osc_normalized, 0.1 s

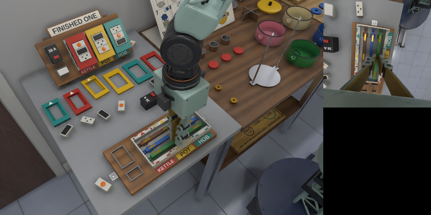R 527 -415 59, 1 5 -100, 0 100 5, 10. Base. Camera 829 -112 747, -38 -48 -79, -80 61 1

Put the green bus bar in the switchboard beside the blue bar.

[0.002, -0.009, -0.013, 0.000, 0.000, 0.000, 1.00, 0.000, 0.000, 0.000]
